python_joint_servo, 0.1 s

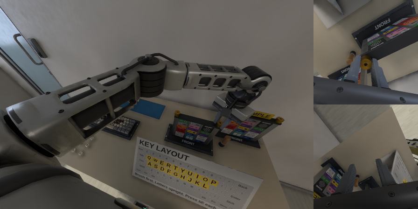R joints 109 94 -101 127 -86 97 -36, 300 -379 260, 0 0 -100, -94 35 0, 44. L joints 87 -15 -94 55 -90 85 -152, 445 -141 191, 0 0 -100, 68 74 -1, 22. Torso joints 483. Base. Head 19 45. Camera 117 27 558, 67 23 -71, 33 -94 0
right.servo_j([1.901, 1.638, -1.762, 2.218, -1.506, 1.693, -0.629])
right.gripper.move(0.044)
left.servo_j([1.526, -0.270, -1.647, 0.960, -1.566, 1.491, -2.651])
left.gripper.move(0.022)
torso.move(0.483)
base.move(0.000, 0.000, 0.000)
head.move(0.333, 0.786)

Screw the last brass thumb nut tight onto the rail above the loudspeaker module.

left.servo_j([1.527, -0.269, -1.648, 0.963, -1.566, 1.489, -2.340])
left.gripper.move(0.037)
